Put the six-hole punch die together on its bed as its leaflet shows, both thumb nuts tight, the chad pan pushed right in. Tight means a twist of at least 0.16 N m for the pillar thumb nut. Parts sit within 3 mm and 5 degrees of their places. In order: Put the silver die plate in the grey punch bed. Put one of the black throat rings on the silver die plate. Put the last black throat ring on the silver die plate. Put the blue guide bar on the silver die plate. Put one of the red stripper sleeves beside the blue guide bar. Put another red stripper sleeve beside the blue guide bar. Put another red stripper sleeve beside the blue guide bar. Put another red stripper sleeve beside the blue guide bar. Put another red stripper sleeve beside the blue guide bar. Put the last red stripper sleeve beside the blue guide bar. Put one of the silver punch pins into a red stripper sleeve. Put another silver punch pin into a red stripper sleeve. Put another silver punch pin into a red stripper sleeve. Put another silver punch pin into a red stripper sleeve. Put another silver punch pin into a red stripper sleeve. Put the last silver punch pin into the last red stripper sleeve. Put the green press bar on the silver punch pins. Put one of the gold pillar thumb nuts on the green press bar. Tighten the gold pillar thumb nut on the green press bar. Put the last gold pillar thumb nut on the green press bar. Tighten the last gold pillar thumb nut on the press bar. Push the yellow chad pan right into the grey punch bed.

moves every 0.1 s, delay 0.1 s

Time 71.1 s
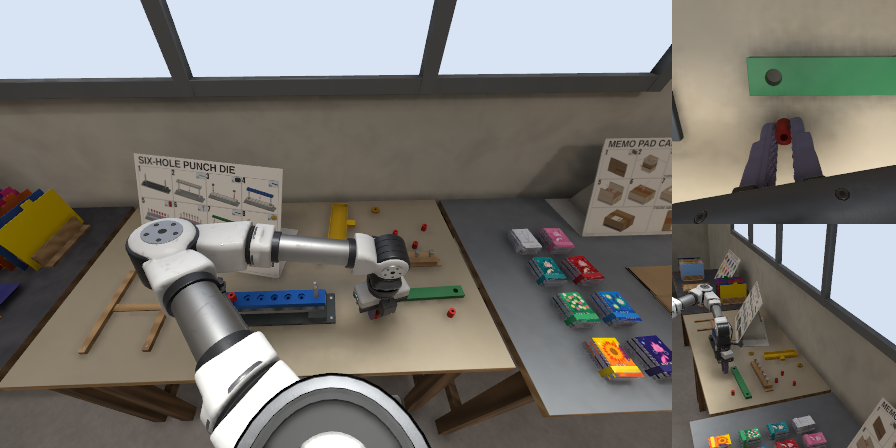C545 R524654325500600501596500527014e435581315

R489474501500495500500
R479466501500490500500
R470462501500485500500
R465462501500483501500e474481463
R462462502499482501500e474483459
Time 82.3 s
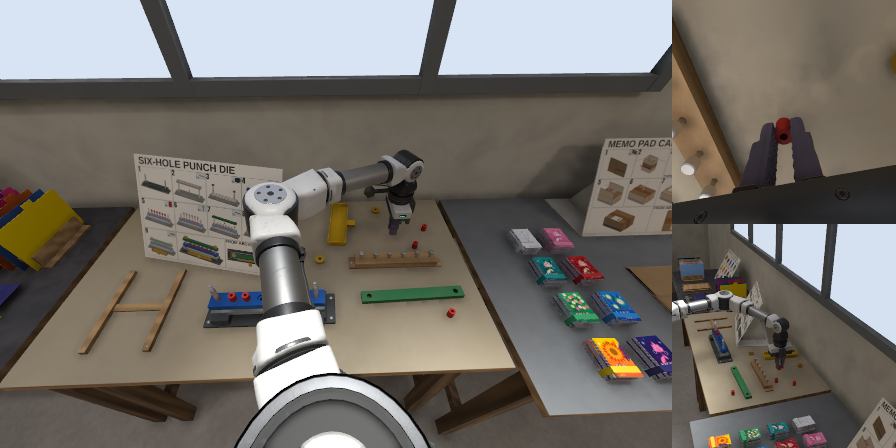C545 R542646389501600501498499600014e469579335

R456485469e451492474
R455486468e454493472
R455486468e456492469
R455487468
R455490468
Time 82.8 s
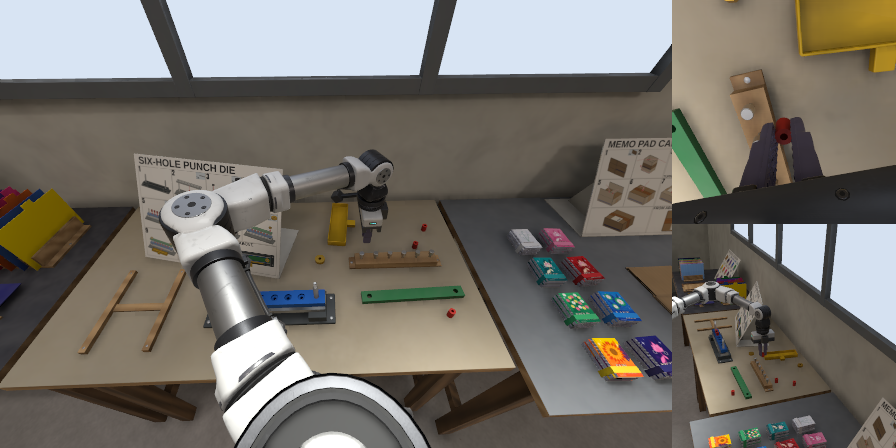C545 R519637373500600502498498600014e444574322

R454492468
R454493469
R454493468
R454493468
R455493468
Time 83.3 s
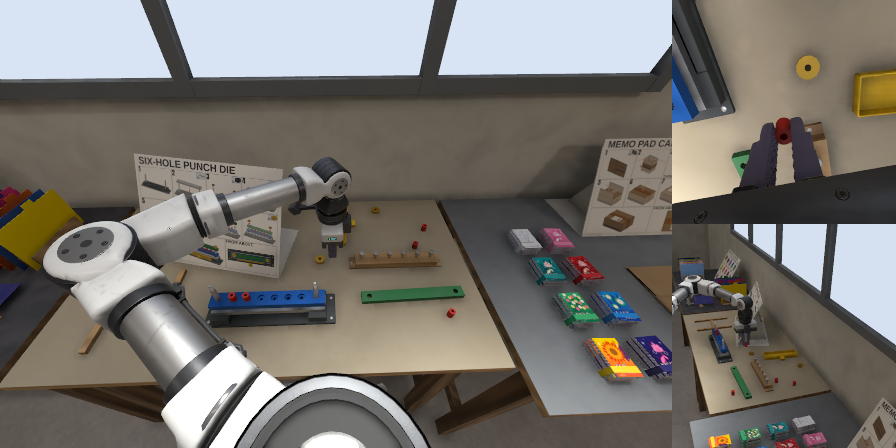C545 R495633357500600501498499600014e423570300

R455493468
R454493468
R454493469
R456494470e487504444
R460496472
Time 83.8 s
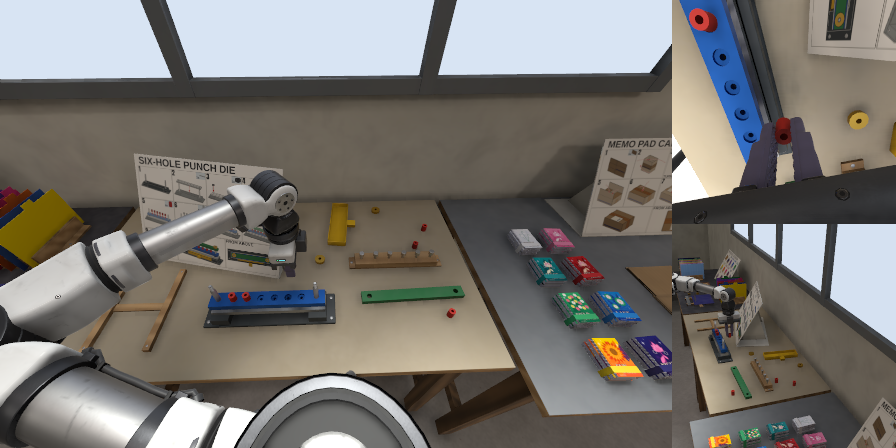C545 R470629340500600501498499600014e411569271

R465500475
R477509483
R488516492500501500500
R496515498
R499510499
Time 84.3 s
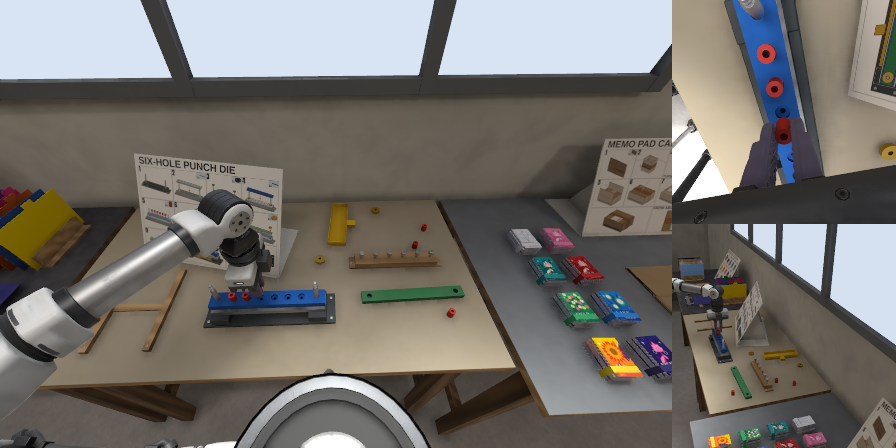C545 R455632329500600501498499600014e408572252

R500506500
R500504500
R500504500
R500504500
hold
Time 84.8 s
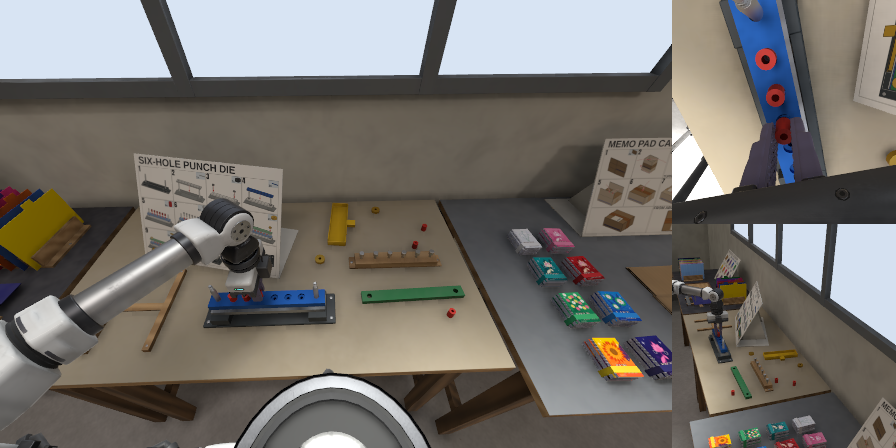C545 R454635329500600501499499600014e408574251

hold
hold
R501500500
hold
R501501501
R500502501
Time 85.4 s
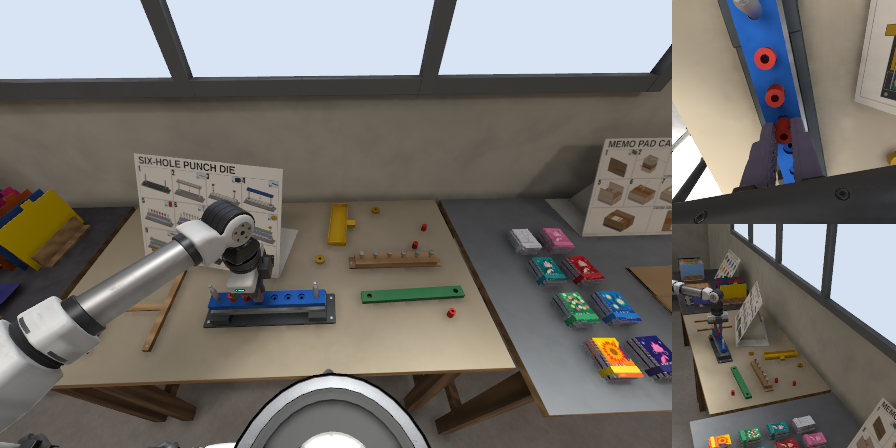C545 R454636329500600501499499600014e408574251

hold
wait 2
R500500499
R499501499
R499502500
R500503500
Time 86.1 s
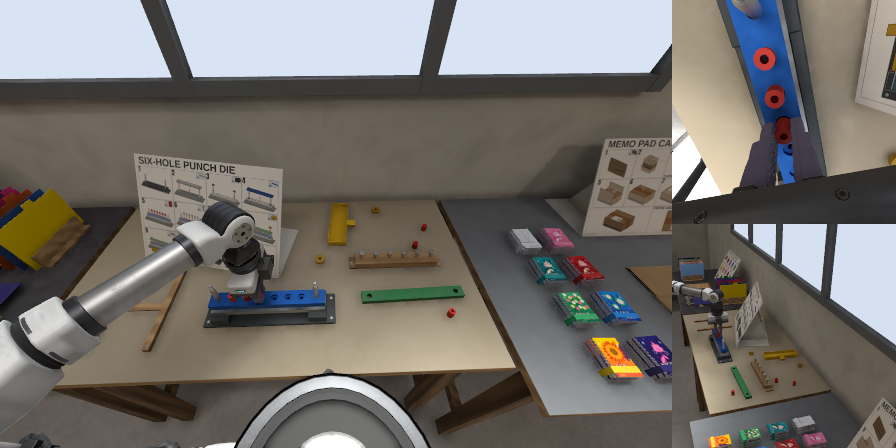C545 R454637329500600501499499600014e408575251

R501504500
R500504500
R500503500
hold
hold
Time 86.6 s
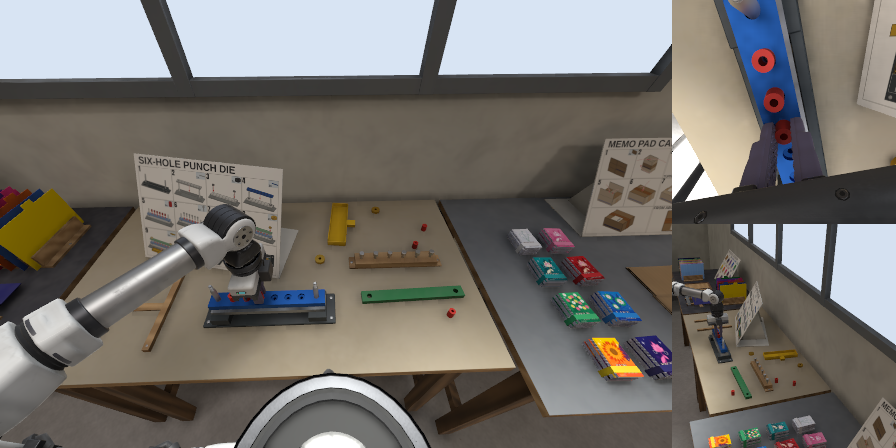C545 R454638329500600501499499600014e407575252

hold
R500501500500500500516
hold
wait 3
R500500500
R500498500
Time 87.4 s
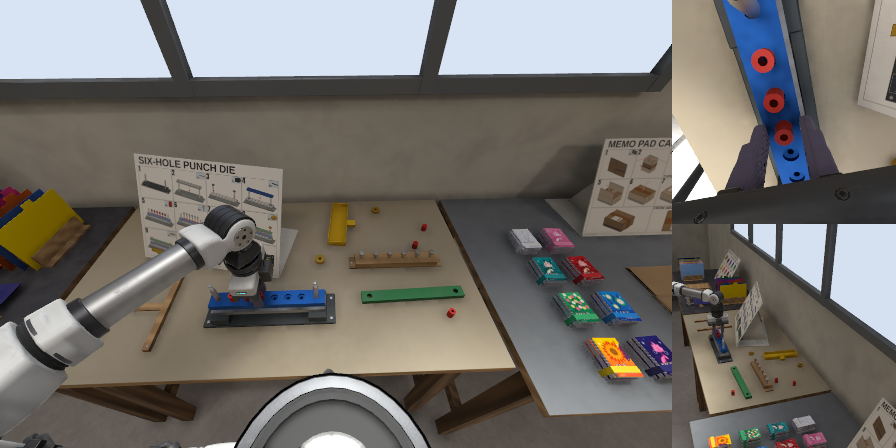C545 R454639329500600501499499600030e407575252

R500493500
R501487500
R505480503500502500500
R513478507500505500510
R527486514500510500500
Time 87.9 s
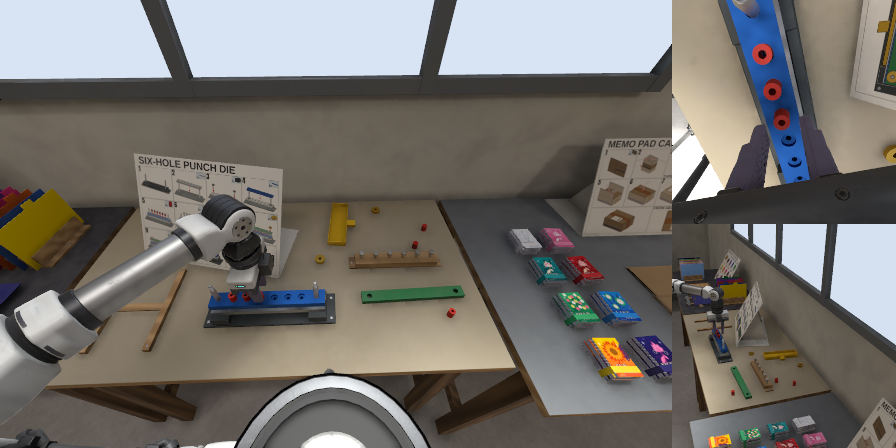C545 R456632330500600501501499600030e408573252

R540497520499514500500
R547503523500516500500
R548505523500516500500
R547505523500517500500
R546505523500517500500
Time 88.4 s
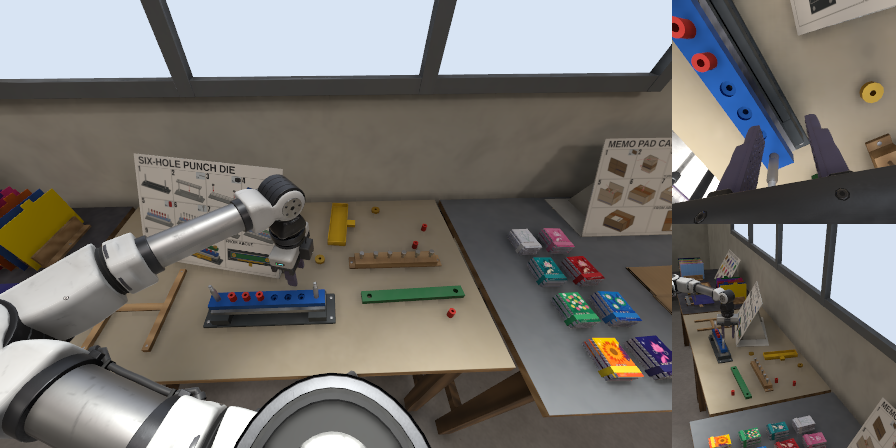C545 R478631340500600500527500596040e412570275

R547505523501517500500
R547504523501516499500
R547504524500516499500
R547505524500517500500
R547505523501517500500
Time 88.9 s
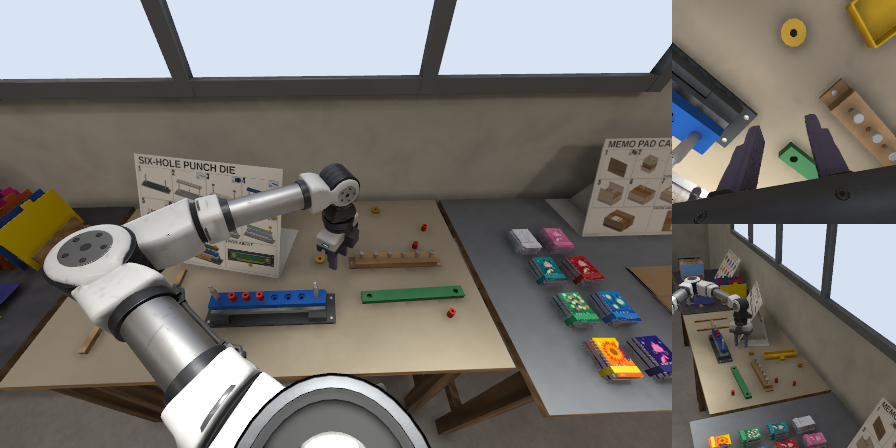C545 R504634353500600500555500584040e425572303

R547505523501517500500
R546505523500516500500e538509537
R546505524500516500500
R547505524501517499500
R547505523501517500500
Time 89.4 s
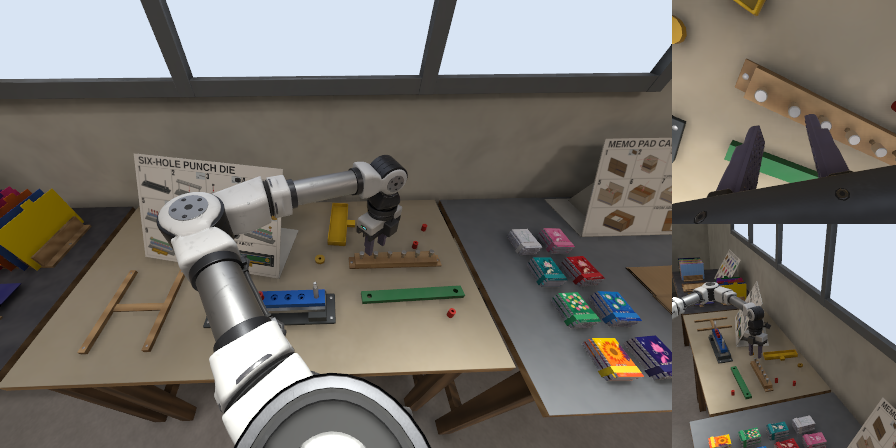C545 R529636365500600500578500563040e446575323

R547505523501516500500
R546505523501516500500
R543506522500516500500
R538508520500514500500
R530510516501511499500
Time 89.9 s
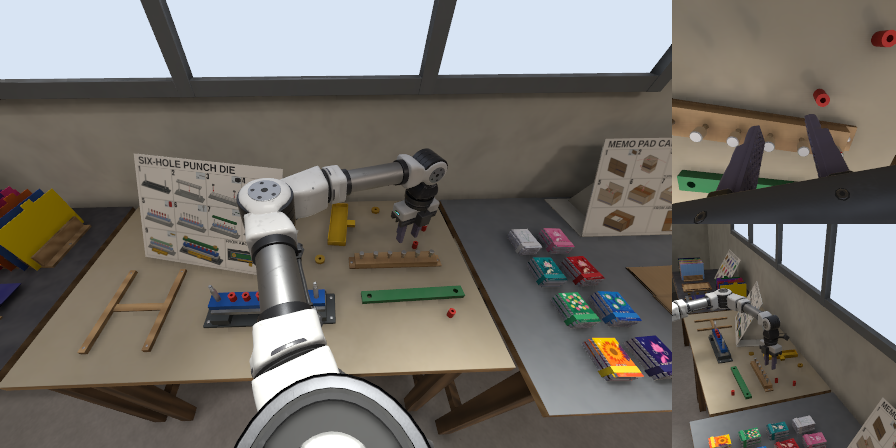C545 R553639376499600500593501537040e470577336

R522511512501508499500
R512510506
R506509502501502500500
R501505501
R500502501500500500500
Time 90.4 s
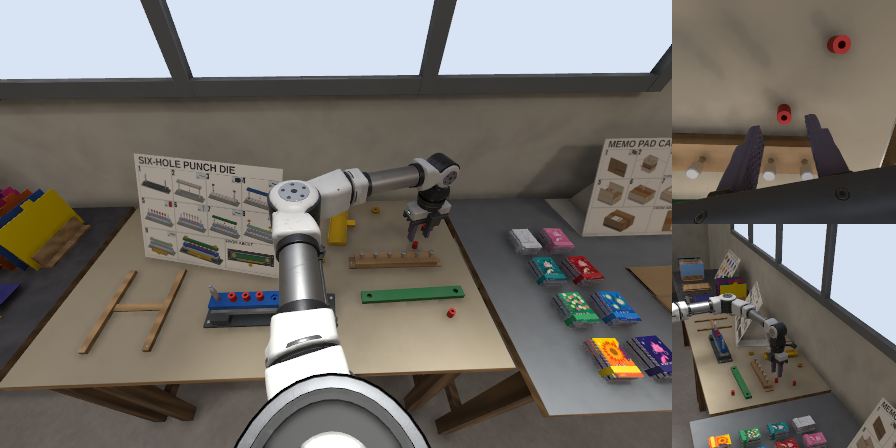C545 R562644380500600501596500527040e481580339

hold
hold
R500505499
R500511499
R500517500
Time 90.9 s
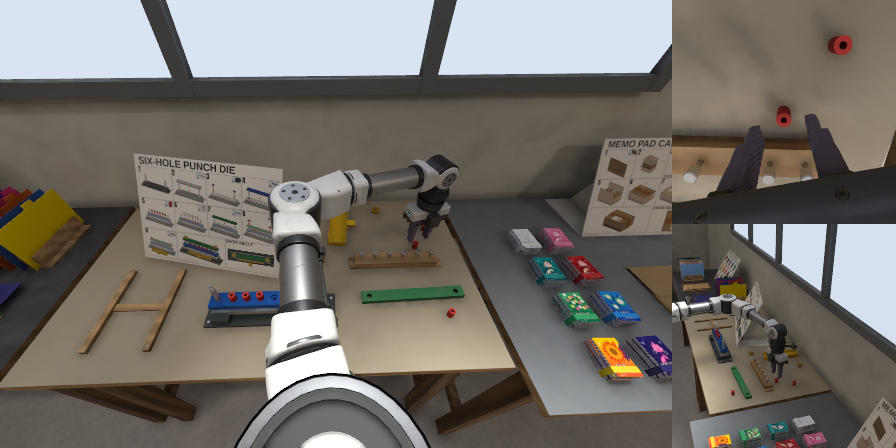C545 R562646380500600501596500527040e482581339

R500518500
R500515500
R500510500
R500505500
hold
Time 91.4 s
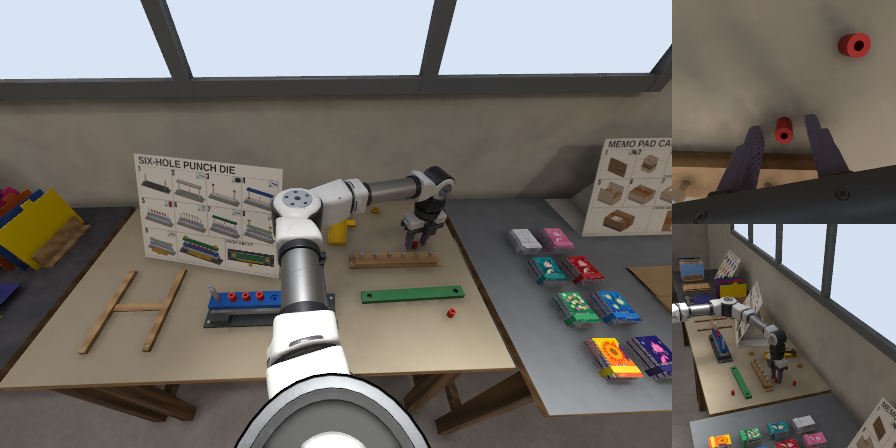C545 R562653380500600501596500527040e482585339

hold
R500500500500500499460
hold
hold
hold
hold
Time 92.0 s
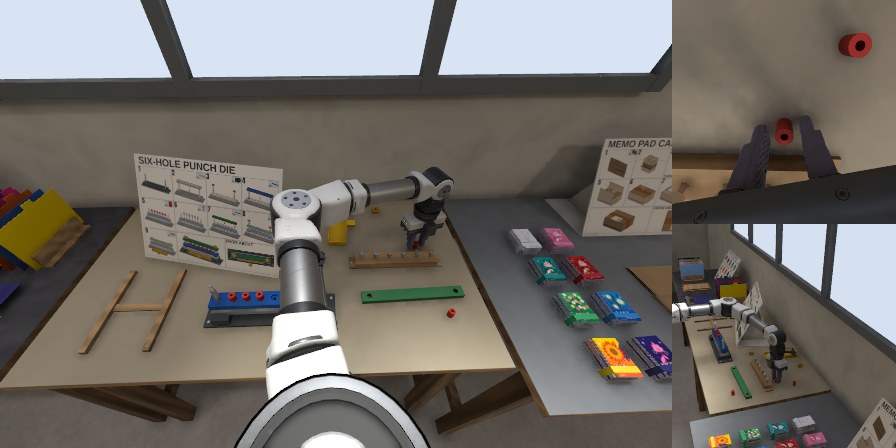C545 R562653380501600501596499527022e481585339

hold
hold
hold
R500492500
R498484499500499500500
R488474495500495500500
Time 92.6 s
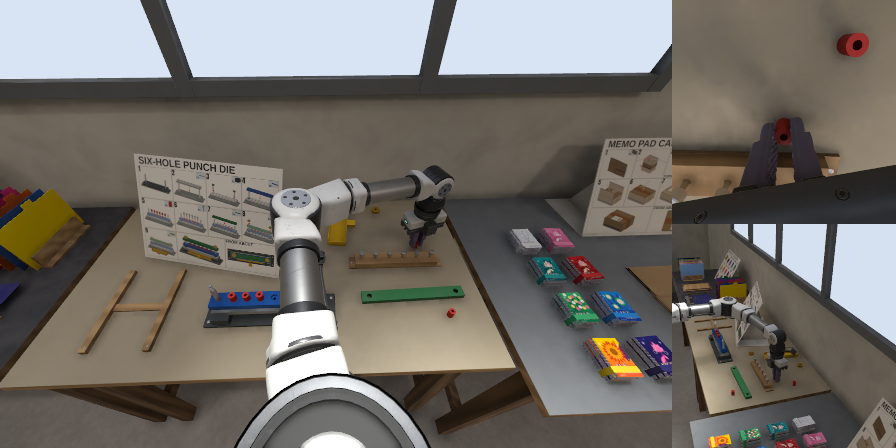C545 R562651380501600501596499528014e481585339

R476468488500491500500
R465469482500487500500
R459475478500484501500
R454483476499483501500
R451489474499482500500e452494476
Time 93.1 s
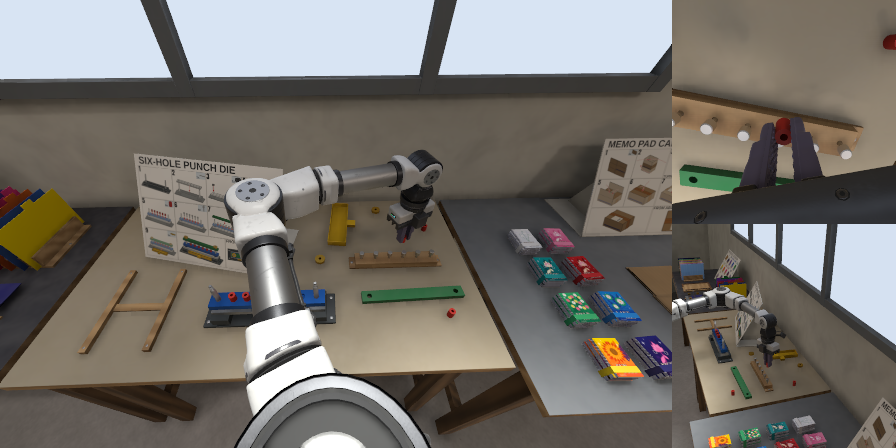C545 R546637372500600502588499547014e466576334

R450493473499481500500e451498472
R451494473499481500500
R451495473499481500500
R451495473499481500500
R450495474499481500500
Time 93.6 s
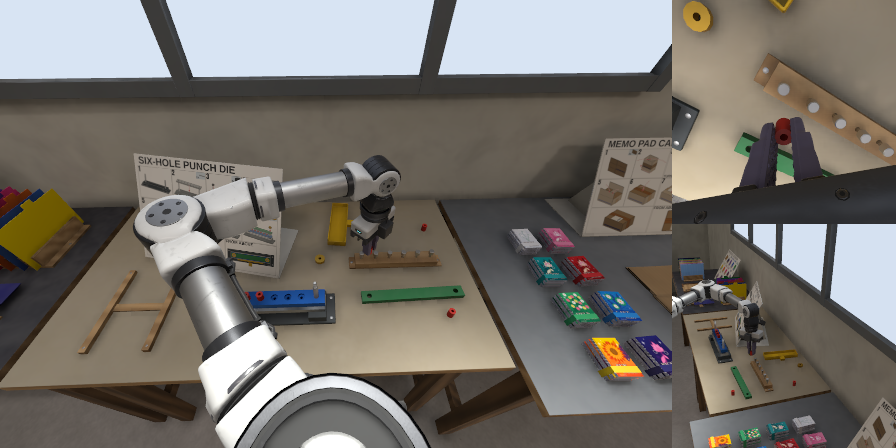C545 R519633359500600501567499574014e440573319

R450494474499481500500
R451494474499481500500
R451495474499481500500
R451495474500481500500
R451495474500481501500
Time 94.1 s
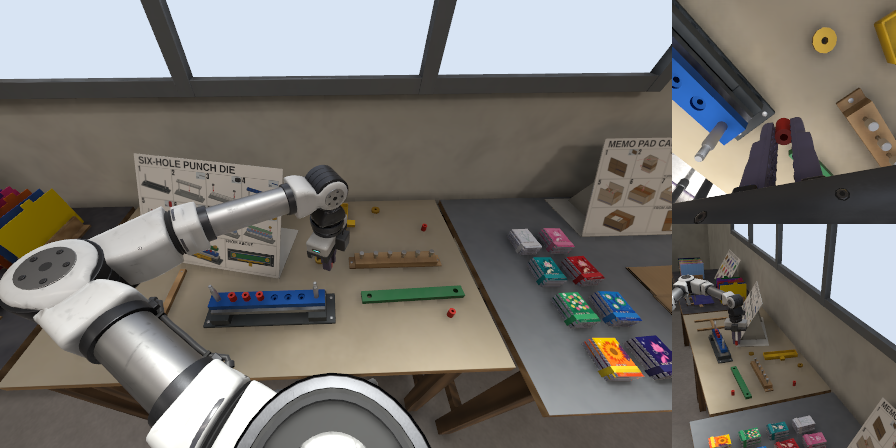C545 R493630345501600501538499593014e420570295

R451495474499481501500
R452495474499482500500e483501442
R456497476500483500500e488503446
R463501480500485500500
R475509487499490500500
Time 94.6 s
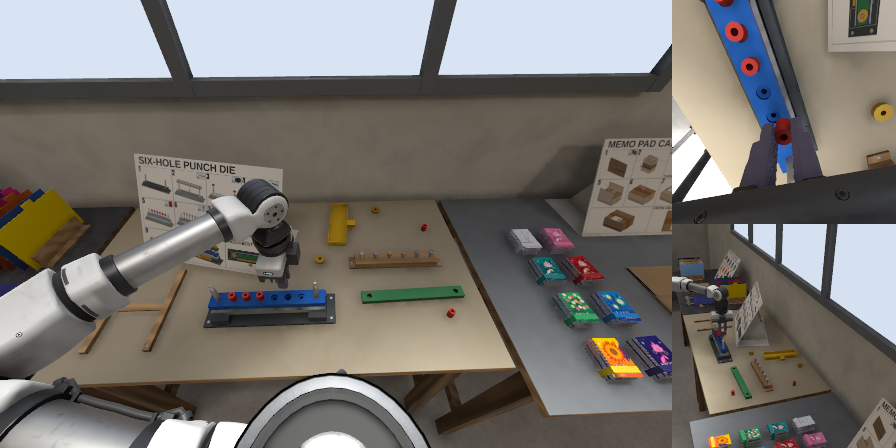C545 R468628332500600501505499600014e409570265

R487516493499495500500
R495515498
R499510500
R501506500
R501505500
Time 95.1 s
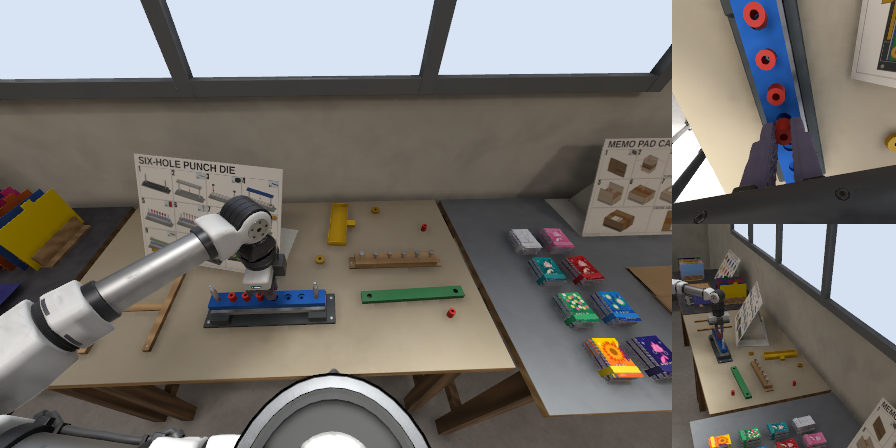C545 R462635329500600500498500600014e408573257

R500504500
R500504500
hold
hold
hold
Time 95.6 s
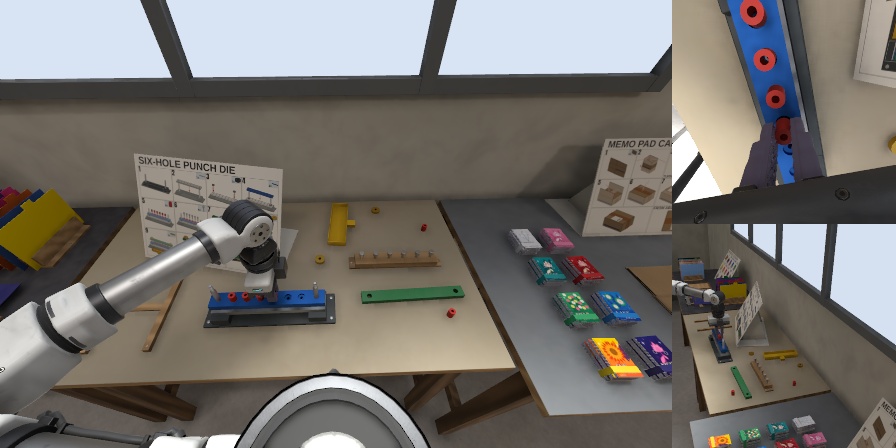C545 R462636329500600500498500600014e408574257

R500501500
R500502500
R500503500
R500504500
R500505500
R500505500
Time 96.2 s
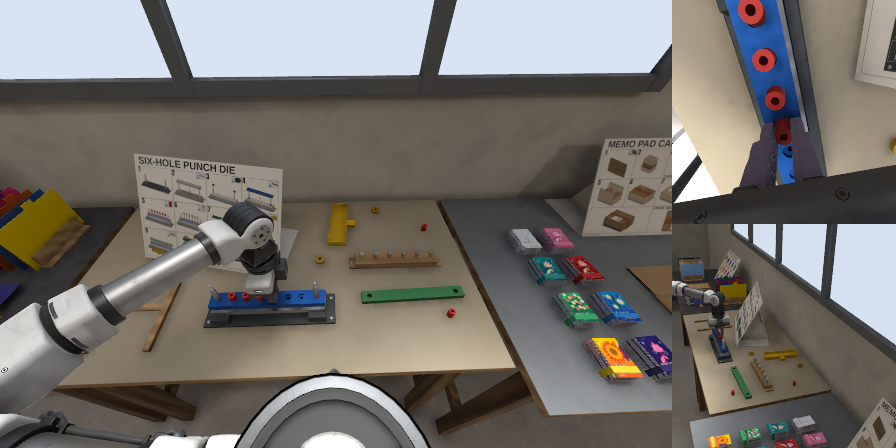C545 R462638329500600500498500600014e408575257

hold
R500501500
hold
hold
R500501500500500500516
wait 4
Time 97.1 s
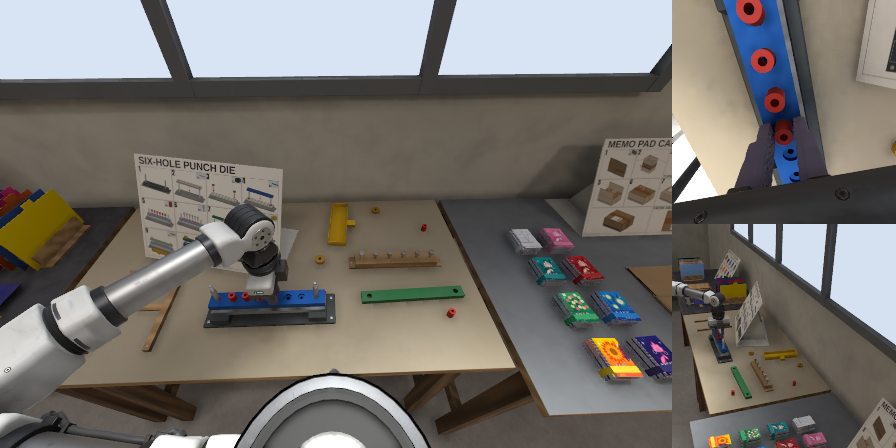C545 R462639329500600501498499600027e408575257

hold
R500496500
R500489500
R503481500
R509472500
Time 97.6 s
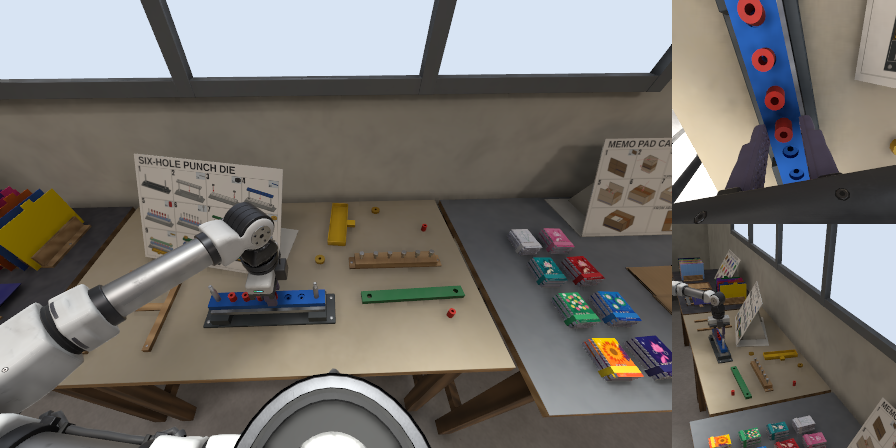C545 R462637329500600500498500600030e408574257

R522470499500500500510
R537473499
R547478499
R551482499
R552490498
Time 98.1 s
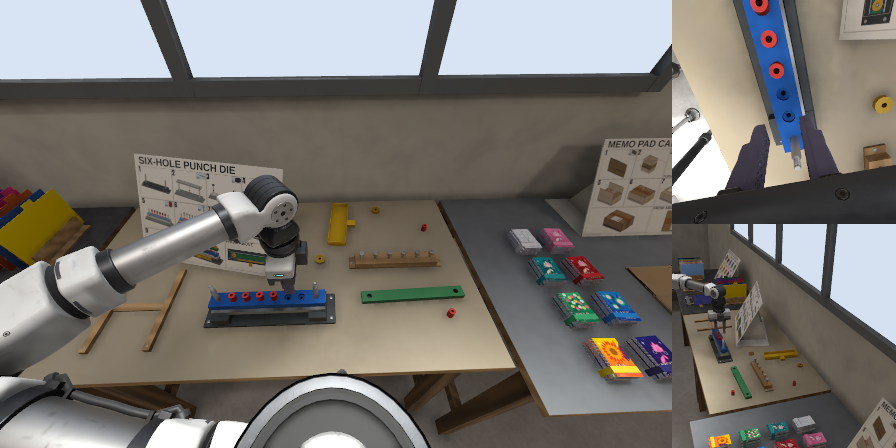C545 R477623329500600501498499600030e411565267

R553500498
R553508499
R553513499
R553515498500500500500
R553515498
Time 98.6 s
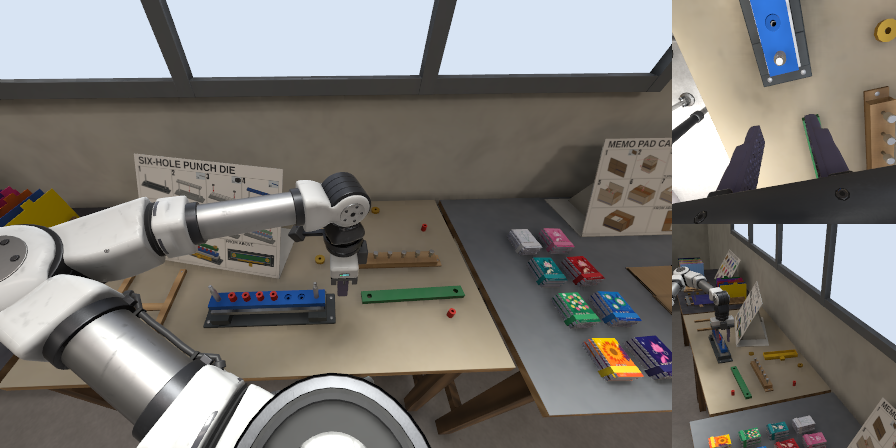C545 R505623328500600501498499600040e422559293

R553514499
R553514499
R553514499
R552515498e549509540
R552515499
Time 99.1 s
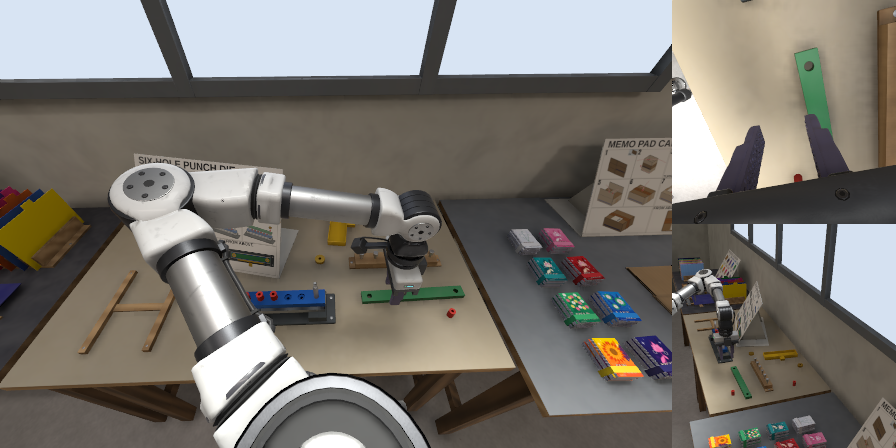C545 R534631327499600501498499600040e445559320

R553515499
R551513499
R548513498
R541513499
R532513499
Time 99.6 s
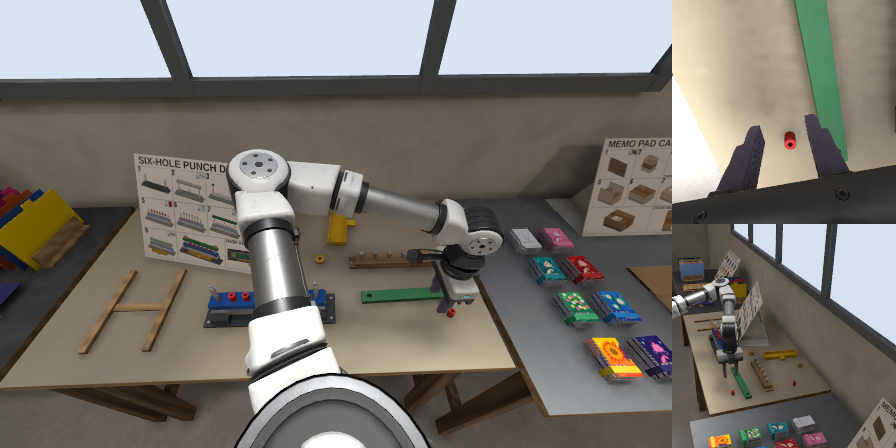C545 R561639325500600501498499600040e473563335

R521512499
R511510500
R504507500
R500503500
hold
